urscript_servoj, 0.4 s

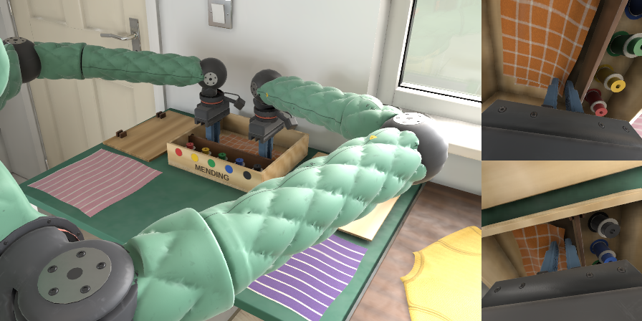R joints 97 27 -101 90 -84 82 -28, 841 -44 40, 0 0 -100, -100 0 0, 15. L joints 95 37 -98 93 93 -84 -34, 844 137 38, 1 0 -100, -100 0 -1, 15. Torso joints 492. Base. Camera -142 -595 671, 73 47 -50, 54 -84 0
servoj([1.6966, 0.4715, -1.7635, 1.5692, -1.4690, 1.4379, -0.4910]) # right
rq_move(220) # right
servoj([1.6619, 0.6385, -1.7188, 1.6251, 1.6308, -1.4597, -0.5913]) # left
rq_move(220) # left
set_torso([0.492])
set_base([0.000, 0.000, 0.0000])

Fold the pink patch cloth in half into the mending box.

servoj([1.7185, 0.4731, -1.7476, 1.5703, -1.4493, 1.4646, -0.4925]) # right
servoj([1.6865, 0.6398, -1.7048, 1.6263, 1.6517, -1.4883, -0.5925]) # left
set_torso([0.490])
set_base([0.000, 0.000, -0.0001])
